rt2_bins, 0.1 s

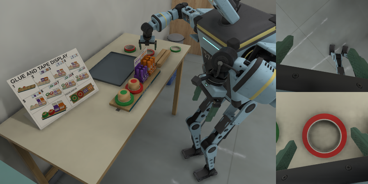R 281 -611 53, -16 -33 -93, -91 42 1, 110. L 395 341 286, 20 1 -98, -12 -99 -3, 110. Base. Camera 779 807 833, -21 -74 -64, -96 29 -3

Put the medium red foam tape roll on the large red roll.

0 128 129 121 128 128 128 0 128 128 128 128 128 128 1 128 128 128
